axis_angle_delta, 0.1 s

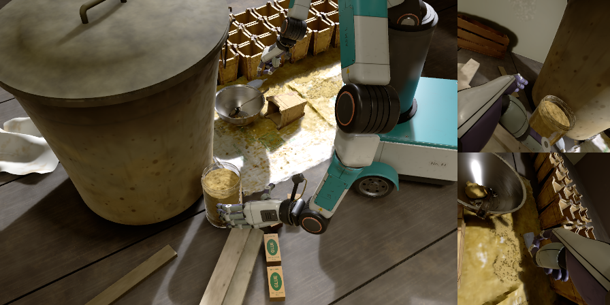R 377 -272 86, -21 -11 -97, 97 -11 -20, 0, tips 33 78 94, 29 111 116, 6 29 74, -8 26 69, -19 28 64. L 357 421 202, 56 -71 -43, -79 -61 0, 93, tips 15 32 109, 21 -125 104, 4 -126 109, -13 -126 105, -30 -120 82. Camera 182 1193 1204, 18 -67 -72, -98 -22 -4

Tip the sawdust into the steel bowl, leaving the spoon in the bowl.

right position: 1.1 -1.2 -2.0; rotation: -0.23 -0.97 -0.10 9.7; thumb: 0.1 0.0 0.0; index: 0.0 0.0 0.0; middle: 0.0 0.0 0.0; ring: 0.0 -0.1 0.0; little: 0.1 0.0 0.0
left position: 0.0 0.0 0.0; thumb: 0.0 0.0 0.0; index: 0.0 0.0 0.0; middle: 0.0 0.0 0.0; ring: 0.0 0.0 0.0; little: 0.0 0.0 0.0
